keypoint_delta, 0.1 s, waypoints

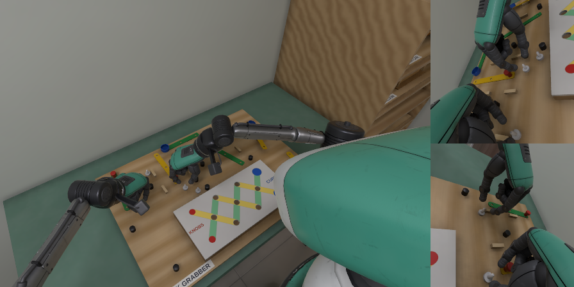R -79 654 459, -1 100 0, -100 -1 -1, 11, tips 15 28 124, 15 65 125, 6 44 74, -10 40 66, -21 39 60. L -193 652 383, 0 100 0, -33 0 -94, 11, tips 15 -28 125, 15 -65 125, 6 -44 74, -10 -40 66, -22 -39 60. Base. Camera 1502, 1 73 68, 100 -2 0

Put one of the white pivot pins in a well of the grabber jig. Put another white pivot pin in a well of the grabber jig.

R500506500496500500504500500t500504500i500497500m500500498r500500498l500500500 L500506500502500505498500495t500493500i500503501m500500500r500500499l501500499 B500500500
